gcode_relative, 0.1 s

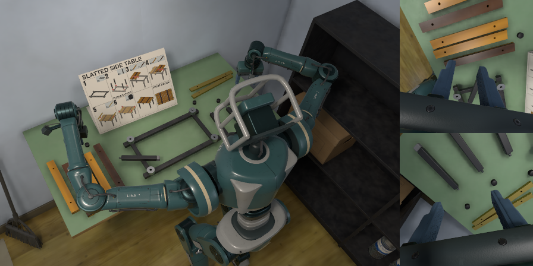R 442 -338 227, 8 -1 -100, 44 90 2, 72. L 459 456 274, -1 0 -100, 87 -49 -1, 33. Base. Camera -361 558 1416, 45 -37 -81, -55 -83 7

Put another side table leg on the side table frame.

T1 G91 G1 X-6.3 Y19.8 Z-16.1 A-1.0 B-3.4 C3.3 S32.5
